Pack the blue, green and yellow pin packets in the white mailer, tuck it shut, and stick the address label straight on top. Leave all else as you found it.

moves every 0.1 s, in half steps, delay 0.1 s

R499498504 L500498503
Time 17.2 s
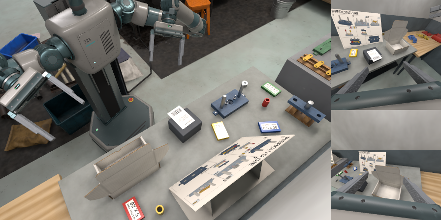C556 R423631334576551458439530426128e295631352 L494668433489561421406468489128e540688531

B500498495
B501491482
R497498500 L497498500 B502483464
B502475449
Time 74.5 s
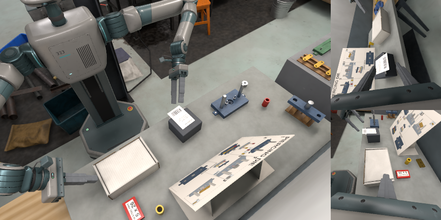C556 R429689306560577521533500406000e312659323 L507704401495553415460577550074e526656541

hold
hold
L495498481
L492500460
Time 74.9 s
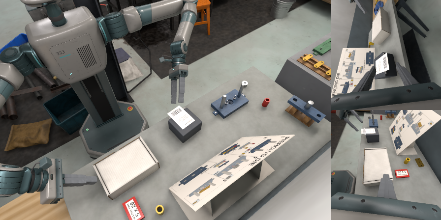C556 R429689306561577521533500405000e312658323 L507704401495552415460577550074e526656541

L490500446
L492500447
L494498464
L495496481
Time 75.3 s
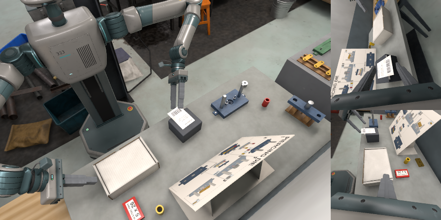C556 R430689305560577521533500405000e312658323 L506704392494553415460577550074e531652531

hold
hold
hold
L499500502500500500460
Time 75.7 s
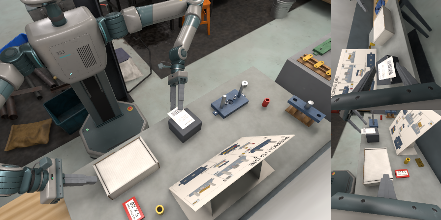C556 R429689306560577521533500405000e312658323 L506704391494553415460577550074e532651528

L499498502500500500460
L499498502500500500460
L504496495498500499463
L502502494
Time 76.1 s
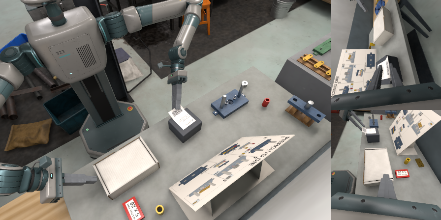C556 R429689306561577521533500405000e312658323 L505704391494553415460577550011e532651529

hold
hold
hold
hold
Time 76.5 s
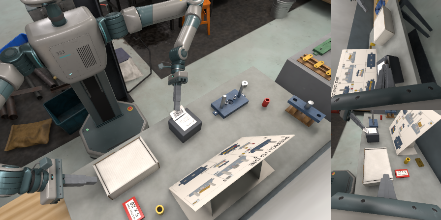C556 R429689305560577521533500405000e312658323 L506704390494552415460577550000e532651528

hold
L499482502
L500460500
L504432495
L506418489
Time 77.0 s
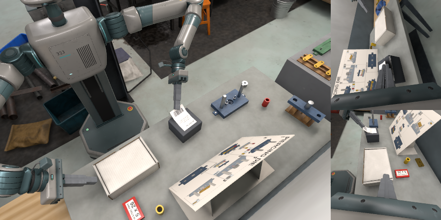C556 R429689305560577521533500405000e312658323 L506700390494552415460577550000e532651529

L501418477498504499500
L492432462498508499500
L470450436497510497500
L445462413495512496500
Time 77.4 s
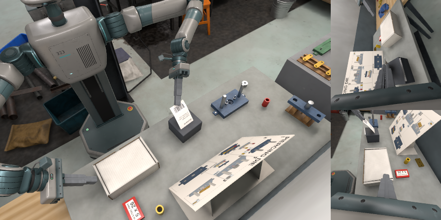C556 R429689306560577521533500405000e312658323 L506688386492552415462577551000e532647526

L422474400495512496500e528452368
L412478396495510496500e522458354
L408482398e515468349
L405484401497504497500e508482349
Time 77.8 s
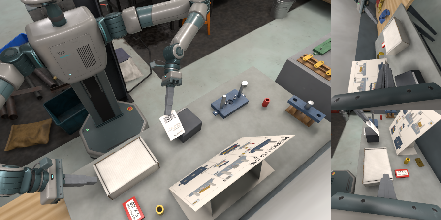C556 R429689305560577521533500405000e312658323 L494683368488551415467579552000e537639506

L404490403e499486347
L403496404e488492342
L402500401e481496344
L404502403499498502500e469506342
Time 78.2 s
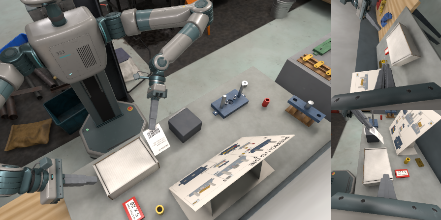C556 R429689305560577521533500405000e312658323 L478682351487550415468579552000e537636479

L404506403e459512345
L406510407e453512355
L417514416500496500500
L429516429
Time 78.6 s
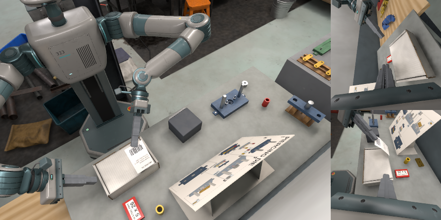C556 R429689305560577521533500405000e312658323 L461684334487550414467579551000e531636453

L450512451
L467508470
L486502489499498502500
L494500498
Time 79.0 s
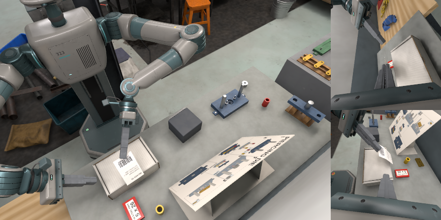C556 R429689305561577521533500405000e312658323 L453686325489550414466579551000e524639438

hold
hold
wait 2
L502498504
hold
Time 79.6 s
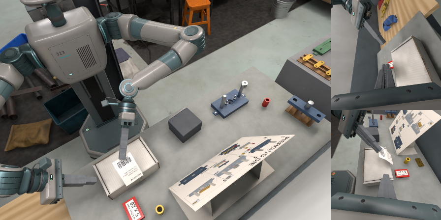C556 R429689305561577521533500405000e312658323 L452686324489550414465579551000e524639437

hold
hold
L493500518
L485504534e503500505
L476516545e503512503
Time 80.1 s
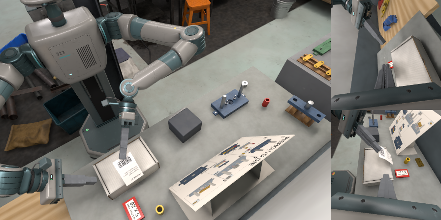C556 R429689305561577521533500405000e312658323 L452686325489550414465579551000e524640437

L474526544
L475540539
R503500503 L478544536
R523508513 L480550530
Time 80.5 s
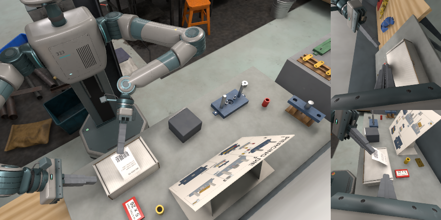C556 R429689305561577521533500405000e312658323 L448690332489550414465579551000e525643437

R548518527 L484552526
R578532544 L488552518e498542493
R600540554 L494548513
R609548559 L496530507
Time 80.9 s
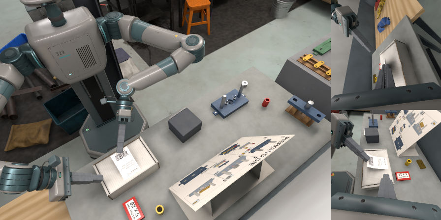C556 R436692309560577521533500405000e317660322 L445700336489550414465579551000e525651437

R607552559 L499514504
R585552552
R559548538500498497500
R531542523
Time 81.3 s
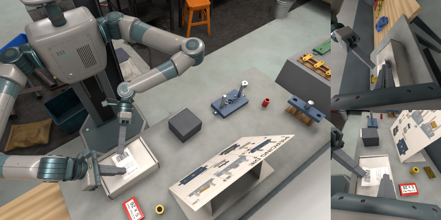C556 R454701318560577521533500406000e331664322 L445704337489550414465579551000e525654436

R511536512
R503522505
hold
hold
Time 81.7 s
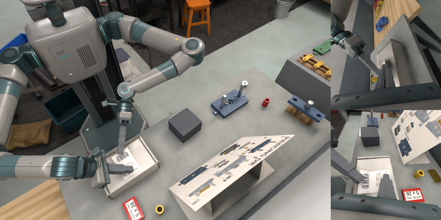C556 R458706321561576521534500406000e334667322 L445704337489550414465579550000e525654436

hold
L497498503501500498514
hold
L497496503
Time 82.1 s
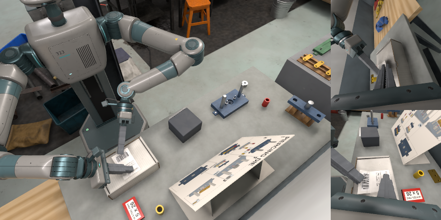C556 R458706321562576521534499406000e334668322 L445704337489550414465579551014e524655436

hold
L497490510
L487480525
L484466544503502505500
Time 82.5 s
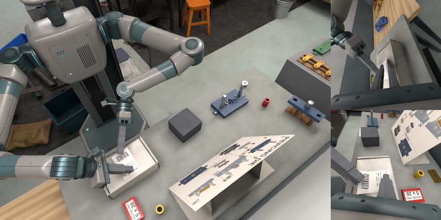C556 R458706321562576521534499406000e334668322 L444703338489550414466579551014e524653436

L495454556509504515500
L516448562515506523500e536444576
L533450564520508529500e544432604
R499506504 L543450564525508533500
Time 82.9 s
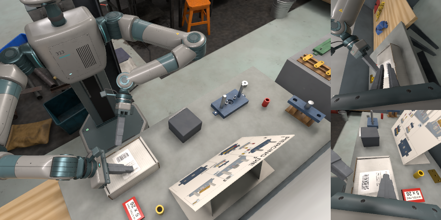C556 R458706321562576521534499406000e334668322 L444697346485553417462574555014e528649442

R498490506 L549450564525508536500
R488484521 L547450562525508536536
R472486544 L544450560523510535500
R462496552 L538452552519508531500
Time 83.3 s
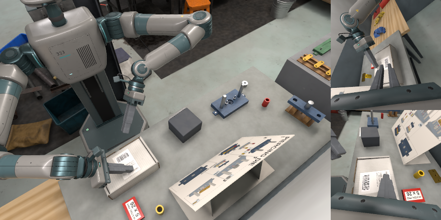C556 R458706322561576522534500406000e334667322 L452689357469560426451557566029e534637463

R468514541 L528460539514506524500e505464569
R482524522 L518474525510504516500
R495522506
R497508503
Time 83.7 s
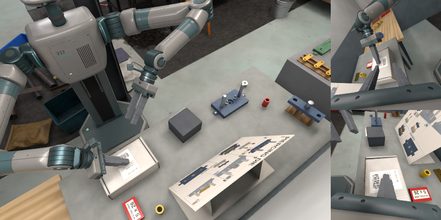C556 R453707329561576521533499406000e328668322 L457682364457561433446542573050e536630477

R496494505500500503500 L499500502502500501500
R489484517
R471486541e480488499
R461494553e466494500
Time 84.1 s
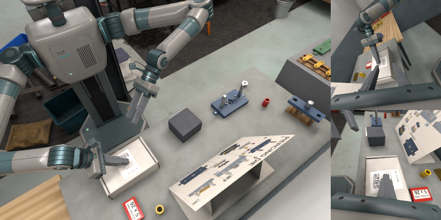C556 R453706330561577521533500406000e328667322 L458682364456561434446540574050e536630478

R469514544e470504501
R481524523
R495520509
R497514503
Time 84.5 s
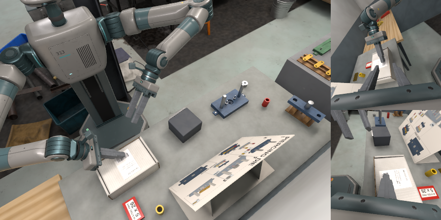C556 R448707337561576521533499406000e322667322 L458681365456561434446540574050e536630478

hold
hold
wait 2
L497500500
hold
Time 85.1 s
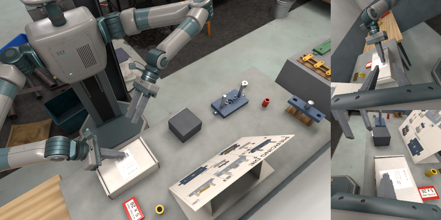C556 R448707337562576521533499406000e322667322 L458682365456561434446540574050e536630478

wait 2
R493488499
R482462493500500503540
R461430481500500503540
R437410469500500500535 L496496502
R421406461
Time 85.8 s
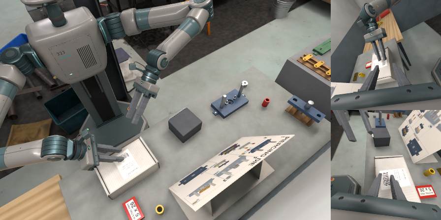C556 R445702335561577521533500406040e320665322 L458682364456561434446540574050e536630478

R413410457
R418416458
R424426463
R442442473
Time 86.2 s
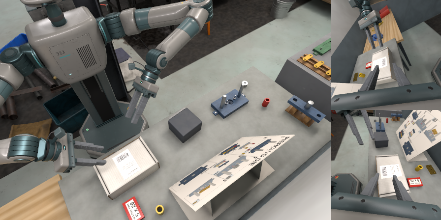C556 R431687328561576521533499406050e309657323 L458681364456561434446540574050e536630478

R460460483
R481478492
hold
R499498502
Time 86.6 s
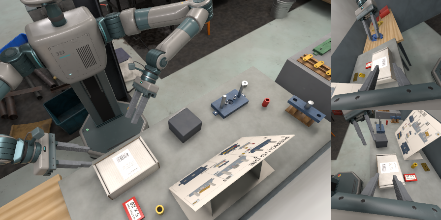C556 R423679324561576521533499406050e303654324 L458682364456561434446540574050e536630478

hold
hold
hold
hold
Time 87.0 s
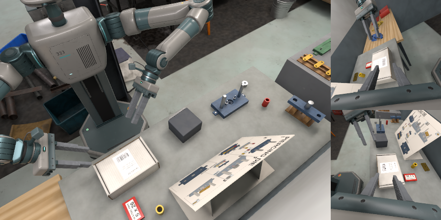C556 R423679324561576521533500406050e303654324 L458682364456561434446540574050e536630478

R499498502
hold
hold
hold
